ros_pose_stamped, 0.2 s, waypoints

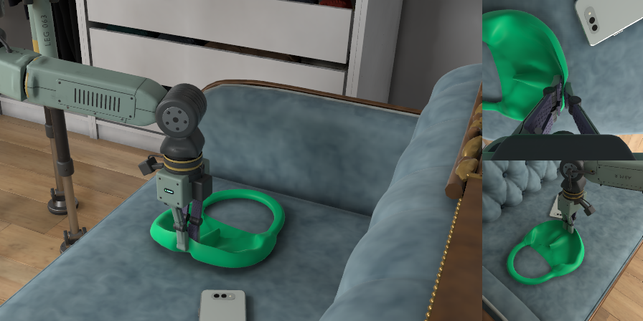R 800 293 55, 0 0 -100, 65 -76 0, 3. Camera 1656 62 698, -82 32 -48, 35 94 2
pose: {position: {x: 0.8004, y: 0.2926, z: 0.0549}, orientation: {x: -0.939, y: -0.344, z: -0.001, w: 0.001}}
gripper: {position: 0.0033}

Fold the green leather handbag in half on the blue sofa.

pose: {position: {x: 0.7972, y: 0.2966, z: 0.0992}, orientation: {x: -0.939, y: -0.344, z: -0.002, w: 0.000}}
gripper: {position: 0.0053}
